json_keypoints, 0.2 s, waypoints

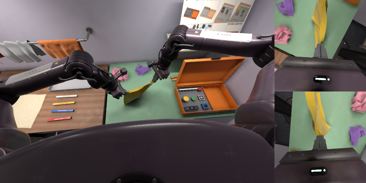R 457 -154 208, -6 21 -97, 95 30 0, 2. L 378 41 230, 15 -38 -91, -93 -36 -1, 2. Base. Head -6 62. Camera 120 -7 710, 47 -5 -88, -10 -99 0
{"right": {"points": [464.7, -180.2, 325.1, 446.7, -157.7, 208.1, 467.4, -151.1, 208.2]}, "left": {"points": [359.6, 86.9, 339.1, 368.0, 37.3, 229.6, 388.3, 45.1, 229.8]}, "base": [0.0, 0.0, 0.000], "head": [-0.101, 1.079]}

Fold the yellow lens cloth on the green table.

{"right": {"points": [463.1, -183.9, 353.6, 441.6, -164.7, 236.5, 464.2, -155.2, 236.5]}, "left": {"points": [339.4, 82.1, 357.8, 350.3, 33.5, 248.2, 369.0, 42.0, 248.2]}, "base": [0.1, -0.1, 0.000]}
